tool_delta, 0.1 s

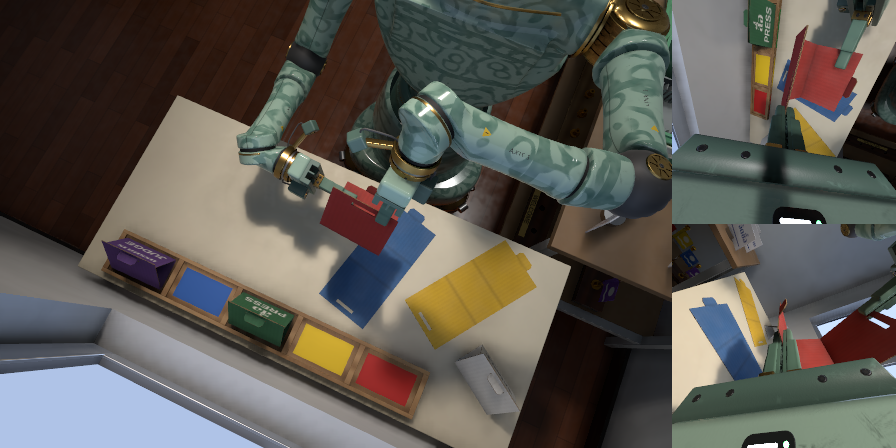R 30 911 268, 87 2 -49, -5 -99 -13, 1. L 81 764 195, -22 90 -38, 44 44 78, 1. Base. Camera 1062, 0 97 23, 100 0 0

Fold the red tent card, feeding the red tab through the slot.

R499502499499501540499 L499508521500499501499 B500500500
